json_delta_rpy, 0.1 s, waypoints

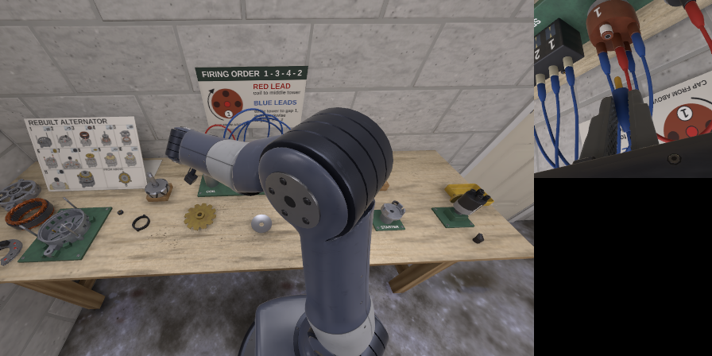R 533 271 249, 71 -19 -68, 29 96 4, 14. Base. Head -2 46. Camera 21 151 663, 69 -3 -72, -4 -100 0

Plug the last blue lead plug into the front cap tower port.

{"arm": {"position": {"x": 31.0, "y": -11.0, "z": -65.1}, "rotation": {"roll": -2.0, "pitch": 0.5, "yaw": -0.8}, "grip": 0.00}, "base": {"forward": 0.0, "left": 0.2, "turn_left": 0.0}, "head": {"pan": 0.5, "tilt": 0.4}}
